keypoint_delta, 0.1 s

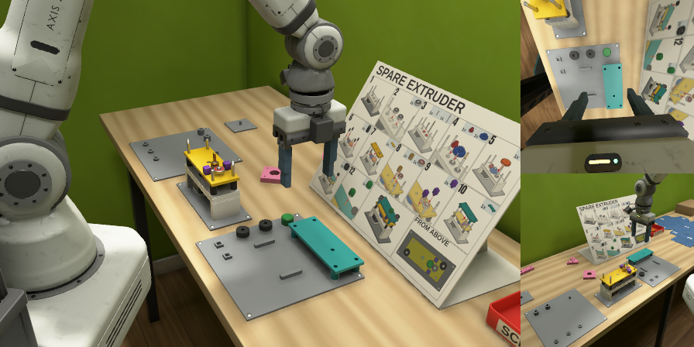R 79 422 771, 0 100 1, 89 0 45, 73. Base. Camera 568, 0 48 88, 100 0 0

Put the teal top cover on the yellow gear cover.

R527531479502501498502500498
